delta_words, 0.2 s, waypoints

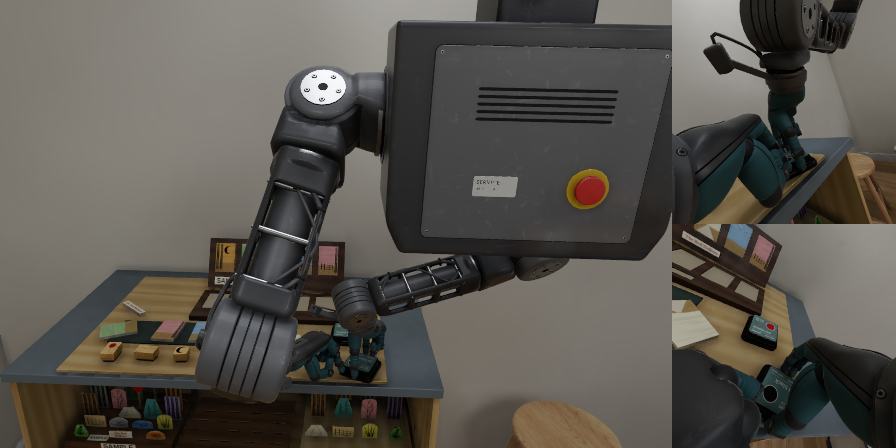R 71 620 879, 0 100 0, 42 0 91, 71, tips 15 3 125, 24 90 125, 6 90 125, -10 40 66. L 20 611 838, 61 75 25, -45 59 -67, 0, tips 21 -44 81, 17 -48 125, 6 -43 74, -10 -40 66. Base. Camera 652, 1 33 95, 100 -2 0

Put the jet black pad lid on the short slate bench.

R right 0 close 24t500512500i500489500m500493500r500500500 L right 0t500500500i500501500m500500500r500500500 B500500500
